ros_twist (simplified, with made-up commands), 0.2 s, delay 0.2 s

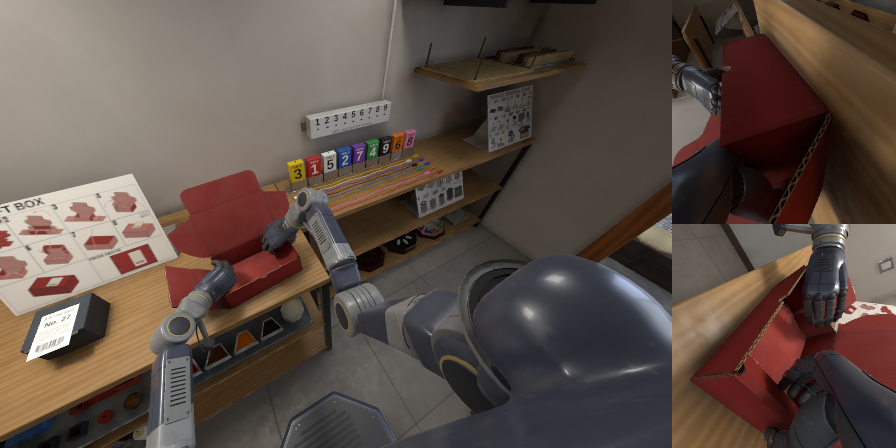R 609 -99 871, 39 -5 -92, -5 100 -8, 42, tips 15 19 124, 21 76 125, 4 76 124, -12 74 122, -27 76 109. L 600 110 868, 88 15 -44, -17 98 -1, 0, tips 10 -40 122, 20 -52 124, 3 -53 126, -12 -54 121, -28 -50 109. Base. Head -28 46. Camera 100 -39 1475, 62 -32 -72, -47 -88 0

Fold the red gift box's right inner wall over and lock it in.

right_twist: {linear: {x: 0.006, y: -0.010, z: -0.014}, angular: {x: -0.15, y: -0.13, z: -0.01}}
right_gripper: {position: 0.021}
right_thumb: {thumb_x: 0.001, thumb_y: 0.024, thumb_z: -0.005}
right_index: {index_x: -0.005, index_y: -0.017, index_z: -0.004}
right_middle: {middle_x: 0.000, middle_y: -0.015, middle_z: 0.002}
right_ring: {ring_x: 0.000, ring_y: -0.010, ring_z: 0.000}
right_little: {little_x: 0.000, little_y: -0.008, little_z: 0.000}
left_twist: {linear: {x: 0.000, y: 0.000, z: 0.000}, angular: {x: 0.00, y: 0.00, z: 0.00}}
left_gripper: {position: 0.000}
left_thumb: {thumb_x: 0.000, thumb_y: 0.000, thumb_z: 0.000}
left_index: {index_x: 0.000, index_y: 0.000, index_z: 0.000}
left_middle: {middle_x: 0.000, middle_y: 0.000, middle_z: 0.000}
left_ring: {ring_x: 0.000, ring_y: 0.000, ring_z: 0.000}
left_little: {little_x: 0.000, little_y: 0.000, little_z: 0.000}
cmd_vel: {linear: {x: 0.000, y: 0.000}, angular: {z: 0.00}}
head: {pan: 0.00, tilt: 0.00}
